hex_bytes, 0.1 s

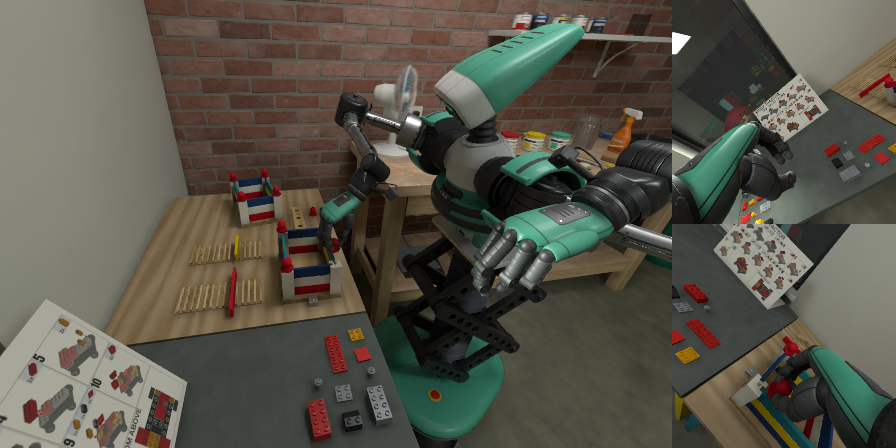R 13 471 681, -6 100 -4, -88 -7 -48, 13, tips 15 33 124, 24 60 125, 7 62 126, -10 43 56, -22 42 51. L 220 276 314, -25 97 -7, 94 26 21, 17, tips 15 -31 124, 24 -62 126, 6 -63 126, -10 -40 66, -21 -39 60. Base. Camera 1385, 2 52 86, 100 -3 0

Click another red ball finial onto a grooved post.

86C81C826800800800FF1800800800800800800800800800800800800800800800800800800800800800D2E800800800800800800800800800800800800800800800800800800
